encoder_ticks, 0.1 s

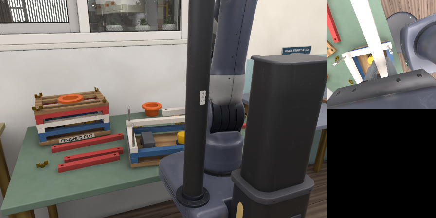R joints 13 -3 124 -1 59 -97, 277 -50 214, 0 -1 -100, -100 10 0, 27. Torso joints 499. Base. Camera -546 417 549, 88 -33 -34, -35 -94 0
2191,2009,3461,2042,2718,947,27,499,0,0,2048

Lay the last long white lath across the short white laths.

2010,1972,3460,2047,2758,1142,0,499,0,0,2048
